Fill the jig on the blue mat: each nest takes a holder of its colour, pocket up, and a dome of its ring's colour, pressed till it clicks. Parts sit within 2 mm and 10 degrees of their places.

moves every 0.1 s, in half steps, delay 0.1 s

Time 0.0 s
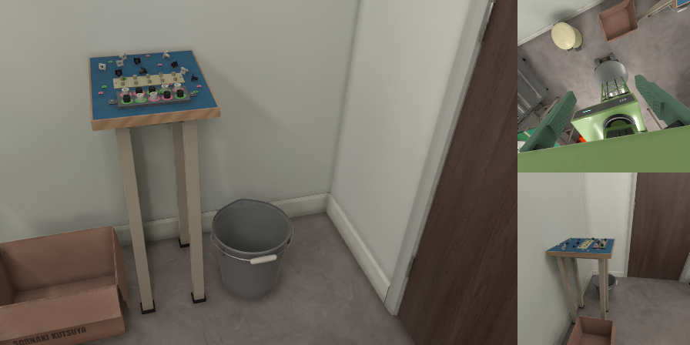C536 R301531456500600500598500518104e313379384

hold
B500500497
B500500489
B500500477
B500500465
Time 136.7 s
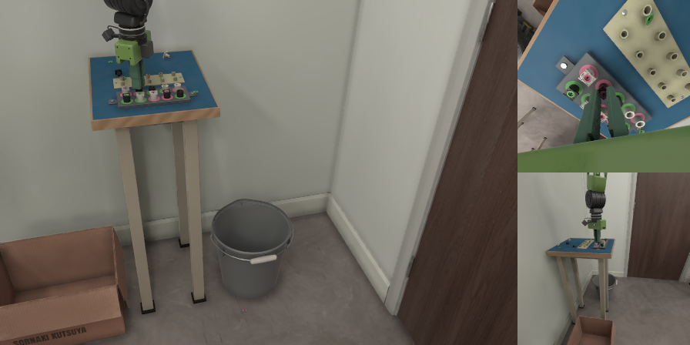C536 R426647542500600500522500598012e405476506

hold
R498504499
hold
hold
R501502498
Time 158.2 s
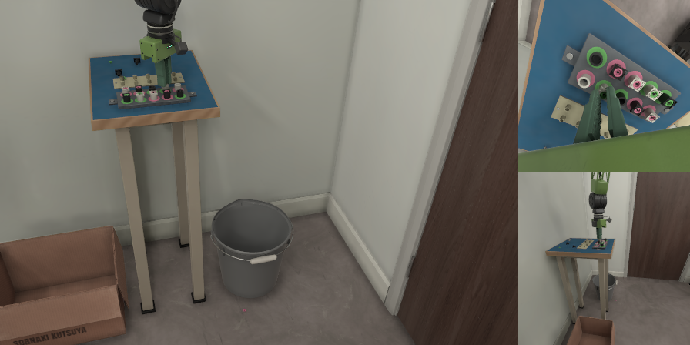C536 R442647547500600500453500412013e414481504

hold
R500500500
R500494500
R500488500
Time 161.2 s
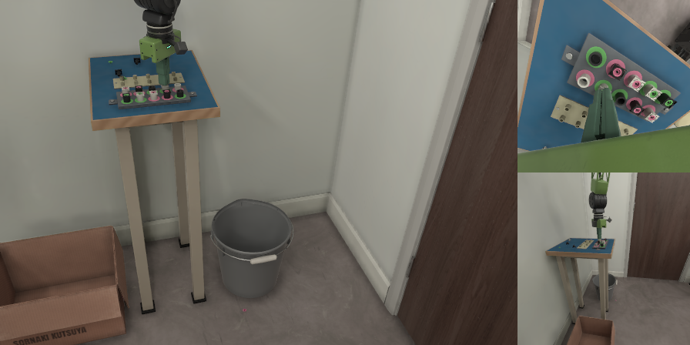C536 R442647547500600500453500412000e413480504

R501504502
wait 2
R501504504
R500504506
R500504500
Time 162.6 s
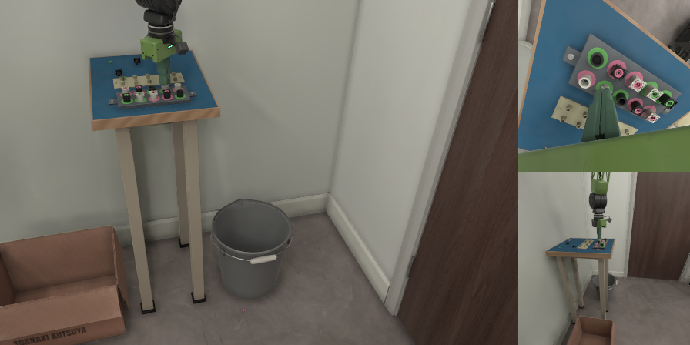C536 R443647547500600500453500412000e414481504

R502504501
hold
hold
hold
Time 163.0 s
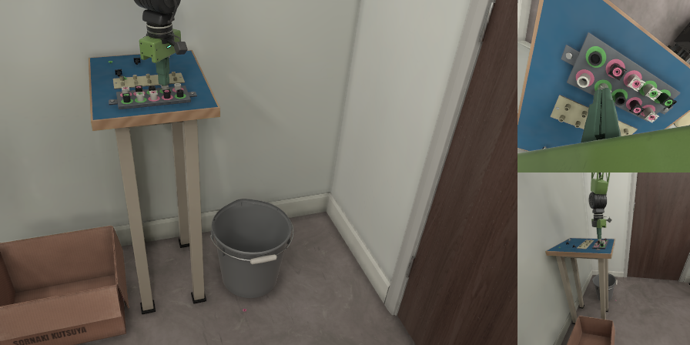C536 R442647547500600500453500412000e413480504

R503504505
R504504507
R500504500
R497504491
R496504493
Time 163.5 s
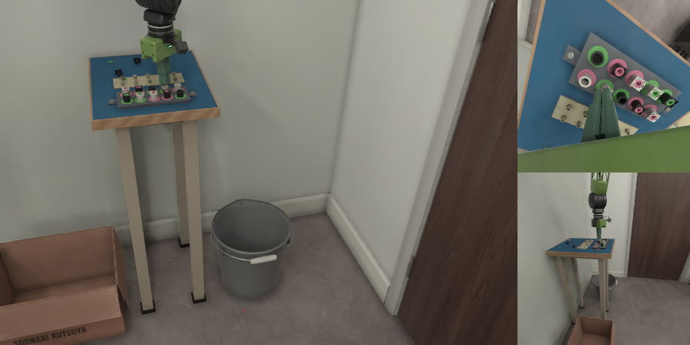C536 R443647547500600500453500412000e413481504

R500504500
R506504502
R508504500
R499504502
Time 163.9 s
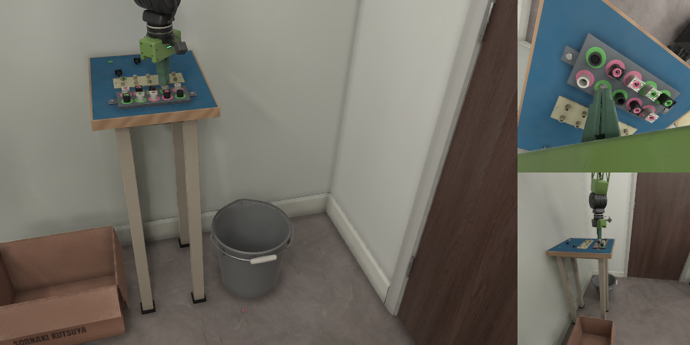C536 R442647547500600500453500412000e414480504

R490504505
R493504504
R501504498
hold
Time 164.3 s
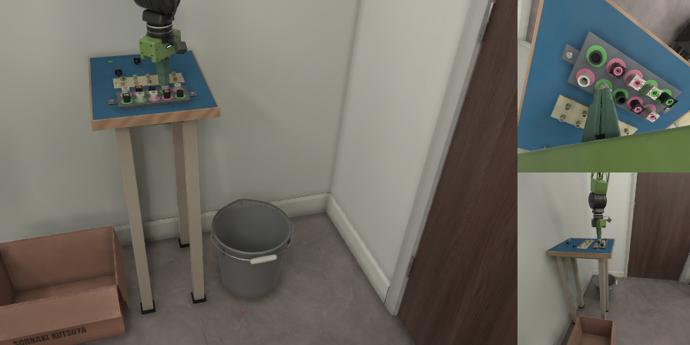C536 R442647547500600500453500412000e413481504

hold
hold
R501496498
R501488498500500500514
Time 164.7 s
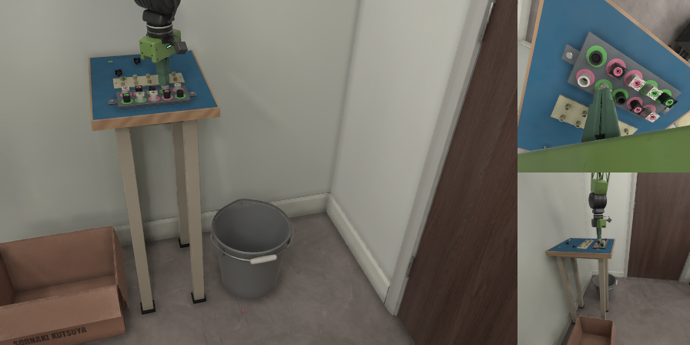C536 R442647547500600500453500412000e413481504

R500482500
R499480502
hold
R500494500
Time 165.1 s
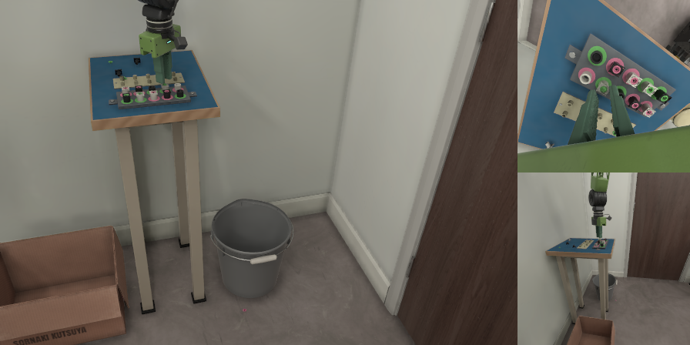C536 R442644547500600500453500412020e413478503

hold
hold
hold
R502508501500500500491
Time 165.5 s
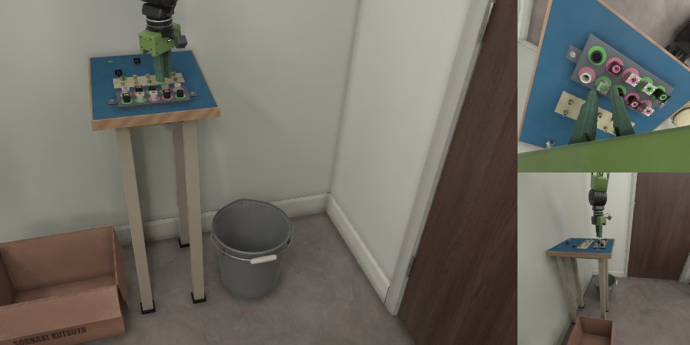C536 R442643547500600500453500412020e413477503

R502514501
R502516501
R500514500
R500510500
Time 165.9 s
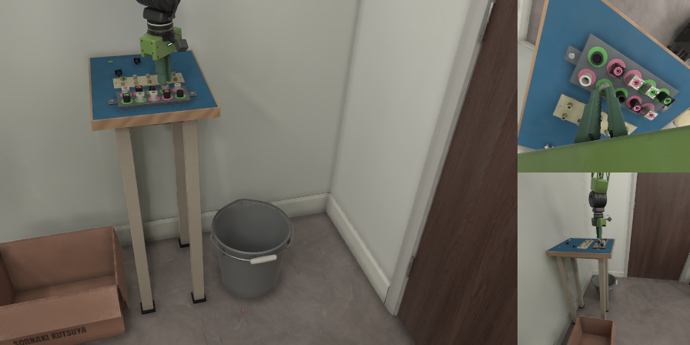C536 R443646547500600500453500412011e413479503

R500508500
hold
R500504500
R500502500500500500495
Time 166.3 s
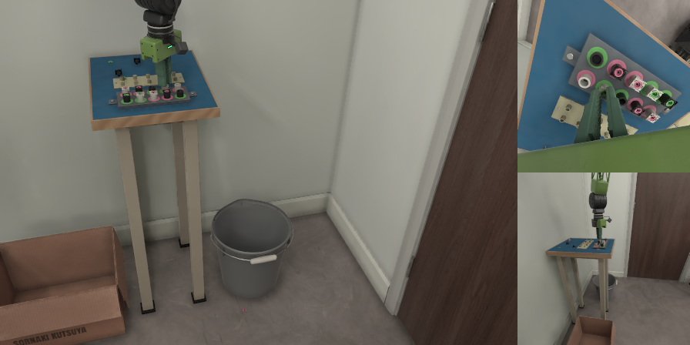C536 R443647547500600500453500412011e414481504

hold
hold
hold
R500498500
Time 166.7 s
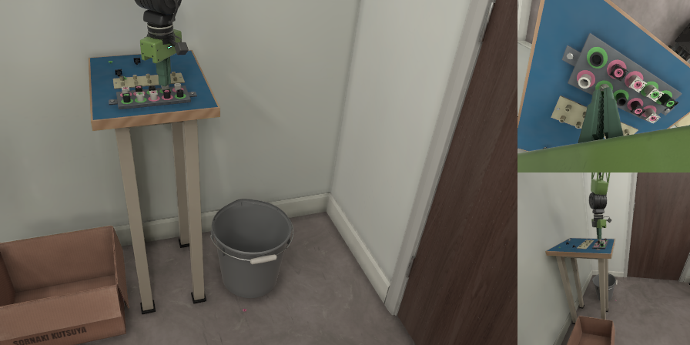C536 R443647547500600500453500412004e414481504

R500490500
R499482504
R493476523
R488476547
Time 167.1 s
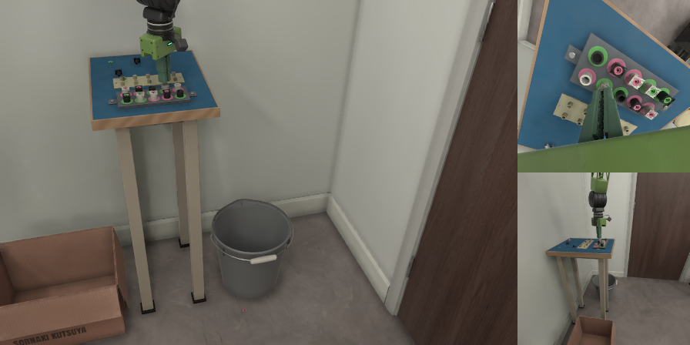C536 R443645547500600500453500412004e413479503

R482482568
R481492578
R479500584
R479508584
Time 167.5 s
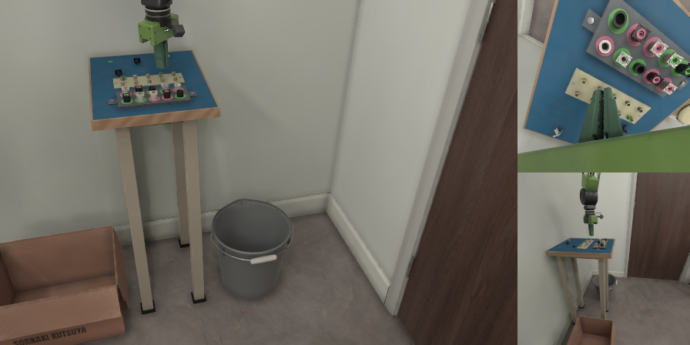C536 R438642563500600500453500412004e407481508

R477516583
R479522579
R482530568
R487536552
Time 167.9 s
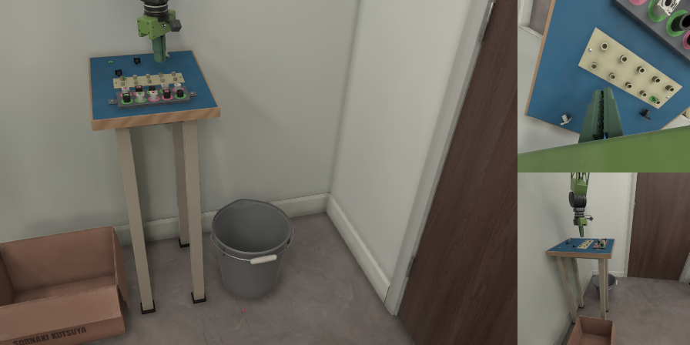C536 R434645580500600499453499412004e401490516

R493534531
R498524514
R499512504
hold
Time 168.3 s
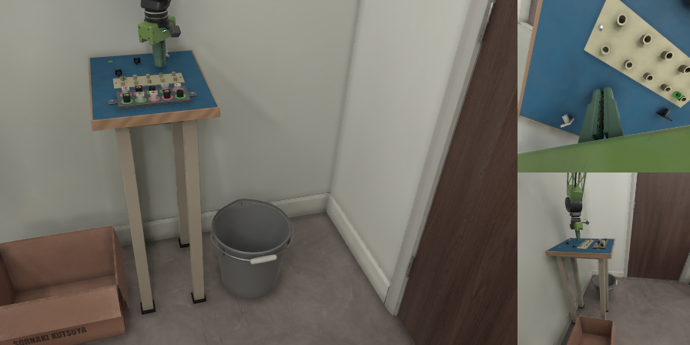C536 R433652586500600500453500412004e399499520

hold
hold
hold
R500504500
R500510500
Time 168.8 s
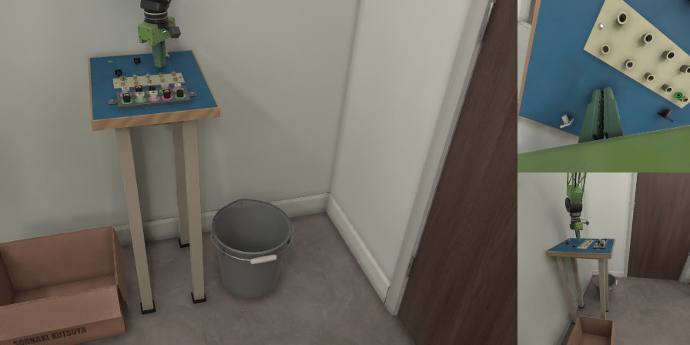C536 R432652586500600500453500412004e399500520

R500512500
R500508500
hold
R500502500500500500505
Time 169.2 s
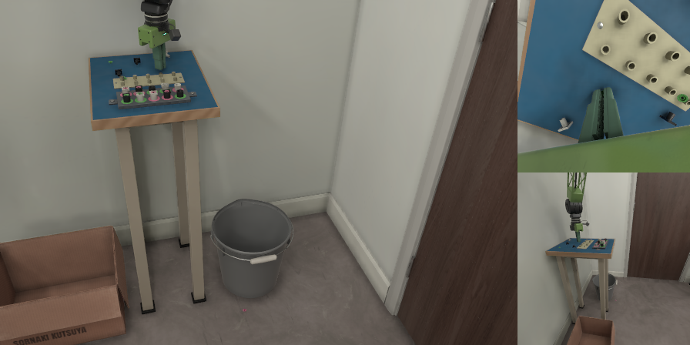C536 R432654586500600500453500412004e400501521

hold
hold
hold
hold
hold
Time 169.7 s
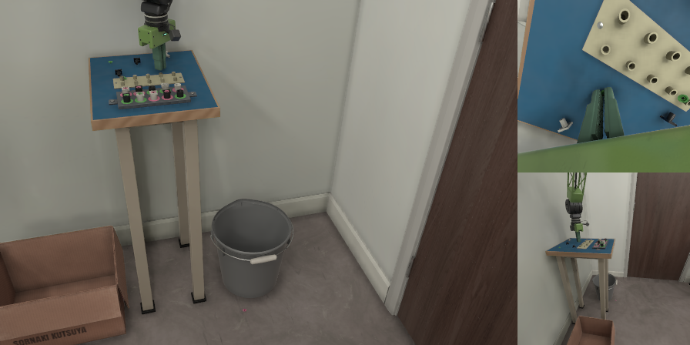C536 R432654586500600500453500412010e400501521

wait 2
R500492500
R500484500501500502500
R498484499505498512500
R498488499507494519508
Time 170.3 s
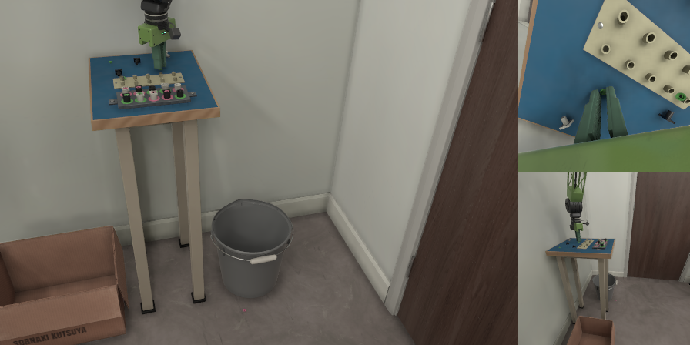C536 R432652587499600500453500412011e400500520

R498490501509492526500
R495488503512492531500
R495490503511492533500
R494490500511492533500
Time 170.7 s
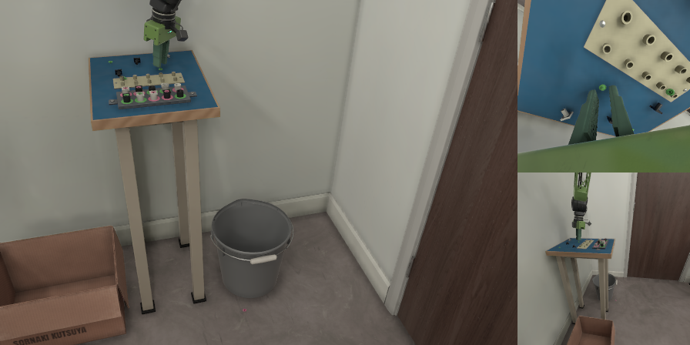C536 R431650587481598506458498409019e406500517

R493492502513492533500
R493494502513492533500
R493494502511492533500
R493494502511492533500
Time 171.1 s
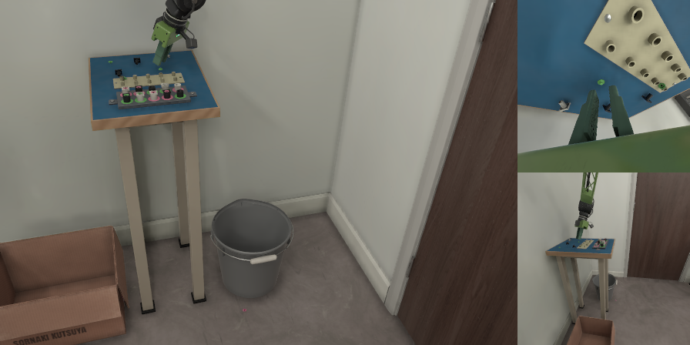C536 R430648587458590513464497407019e415505513

R494496500513492535500
R496498501513492533500
R496498501513492533500
R496496501511492533500
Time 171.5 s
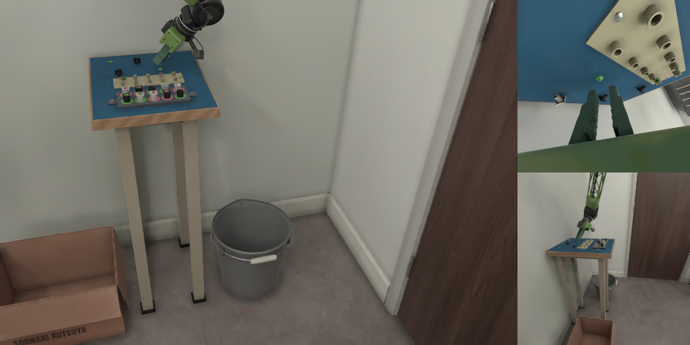C536 R429647587437576517471497404019e423515511

R496500499510494528500
R496498501508494523500
R498498499506496516500
R500502500503498511500
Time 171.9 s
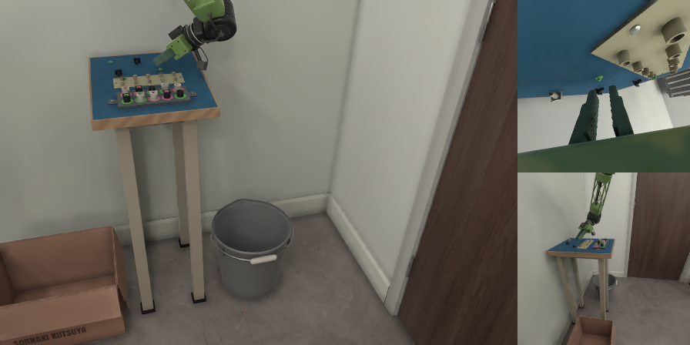C536 R428646587423561519476499403019e428527510

hold
R500502500501500502500
hold
R500500500
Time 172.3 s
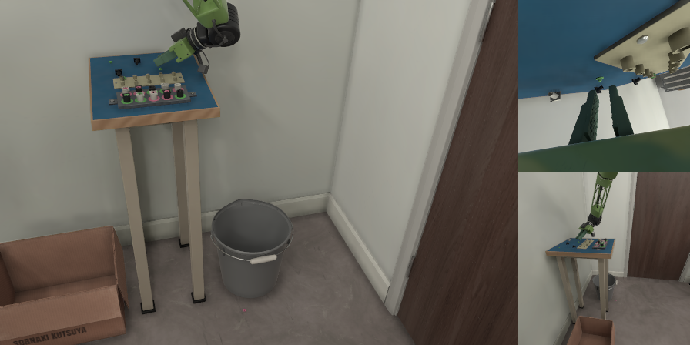C536 R428646587418555518478500403019e430531510

hold
hold
R500504500
R499510502
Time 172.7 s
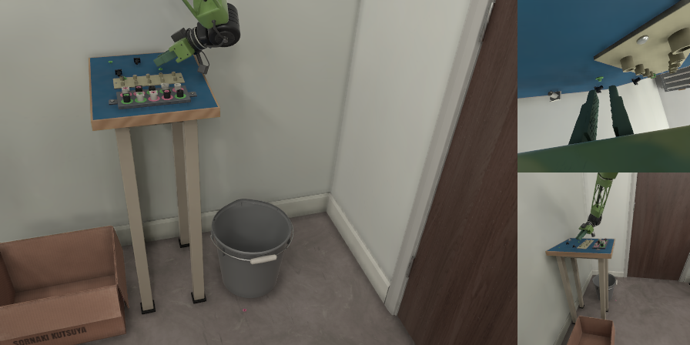C536 R428646587418555519478500403019e430531510

R499514502
R500514500
R500512500
R500510500
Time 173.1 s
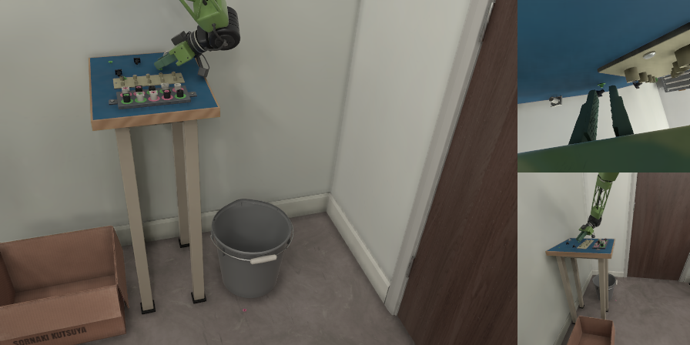C536 R428649588418555519478500403019e430533510

R500508500
hold
hold
R500502500500500500491
hold
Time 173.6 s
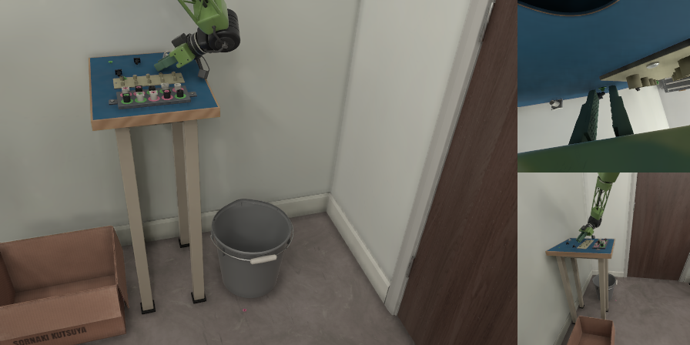C536 R428650588418555519478500402019e430535510

hold
hold
R501500498
R501492498501500498500
R500486500501500496500
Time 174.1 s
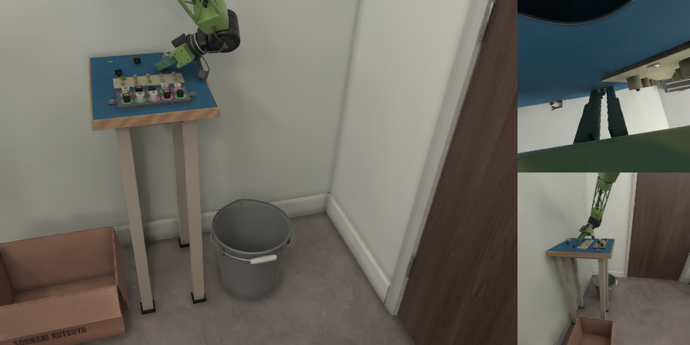C536 R428650588418555519478500403012e430535510

R499486502505504491500
R499494502509508484500
R501496502514508475500
R501498504514508469500
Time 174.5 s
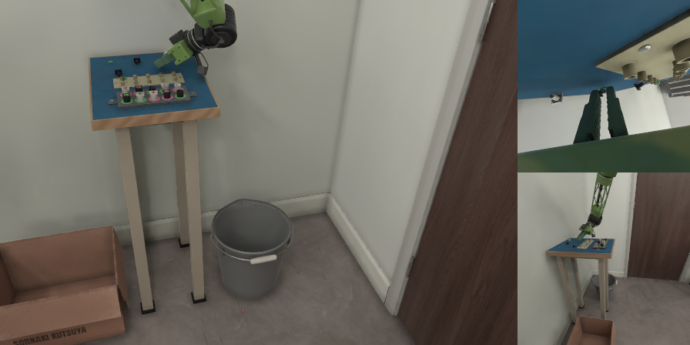C536 R428648588423559523475505403012e429527509

R501498504512506466500
R501498502512506466500
R501500502510504465500
R501500502508502465500
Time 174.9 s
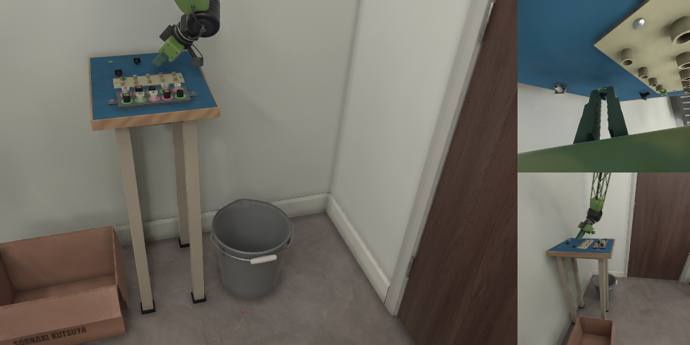C536 R428648589440573534473522406012e424511509

R501498504507498462500
R501500502505498462500
R499500504505498464500
R499500504503496463500
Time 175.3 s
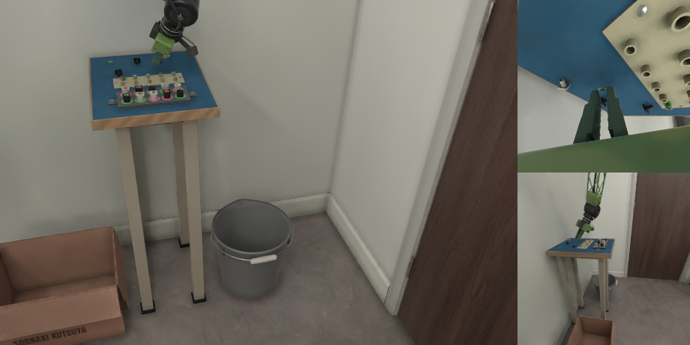C536 R428648589462584538481533408012e416499510

R501500502501494463500
R499500502500494465500
R501500502498494464500
R501500502498494464500
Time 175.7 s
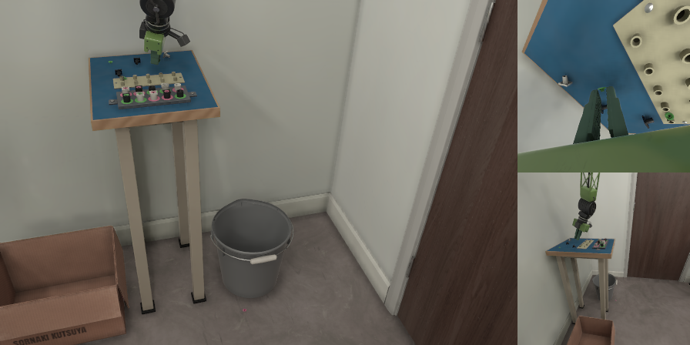C536 R428648590484591539495538408012e408492513

R499502502496494463500
R500502500496492463500
R499500502495492467500
R499500502495494474500
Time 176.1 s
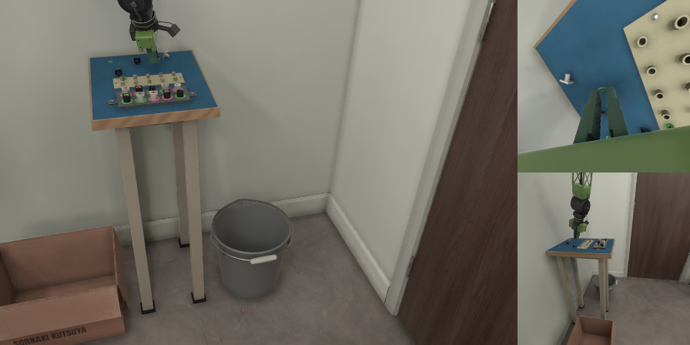C536 R428648590505593537508536407012e398488516

R499502502495494474500
R502500501493494469500
R500500500491494466500
R500502500489494466500
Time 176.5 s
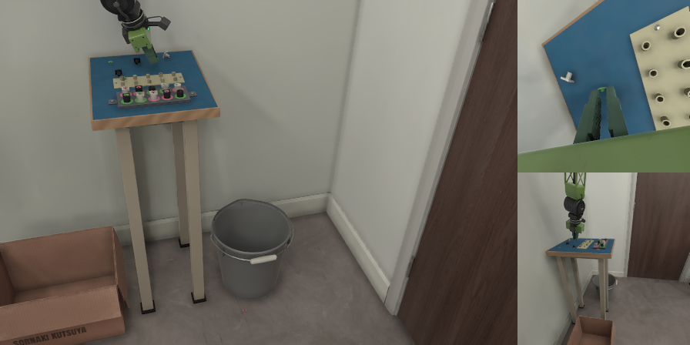C536 R429648591523591534520530407012e391488520

R502502501489492466500
R502500501487492465500
R500500500487494467500
R500502500490496472500
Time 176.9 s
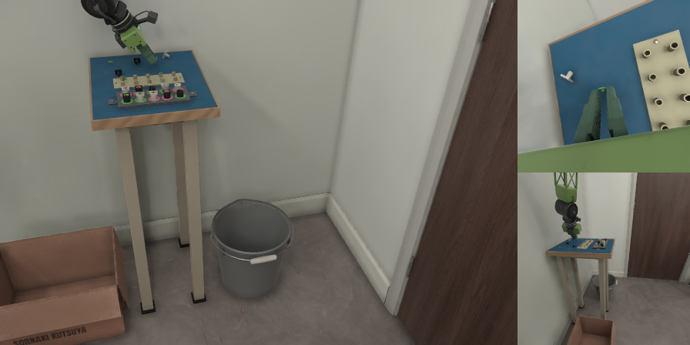C536 R429648591546584529533514407012e382491525

R502502499492498479500
R502500499494498486500
R500500500497498491500
R500504500
